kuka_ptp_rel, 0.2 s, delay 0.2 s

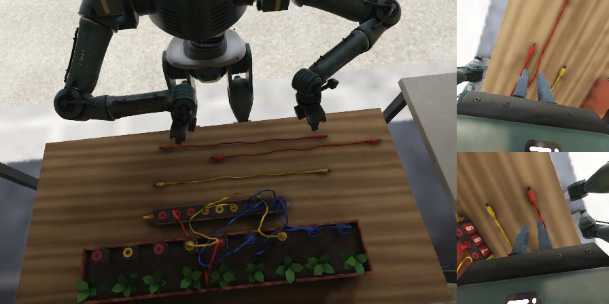R joints 62 27 -88 119 59 -108 13, 330 -108 917, 7 -26 -96, -97 20 -13, 19. L joints 37 71 -58 131 51 -96 -21, 334 341 933, 11 29 -95, 96 20 18, 19. Torso joints 471. Base. Camera 752 58 1729, -40 -1 -92, 8 100 -4

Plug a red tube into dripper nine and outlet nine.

R: PTP_REL {A1 2.86, A2 -2.86, A3 -5.73, A4 -4.08, A5 3.61, A6 0.12, A7 -2.48}
L: PTP_REL {A1 0.67, A2 -3.65, A3 -3.86, A4 -3.41, A5 -3.75, A6 -4.11, A7 -5.13}
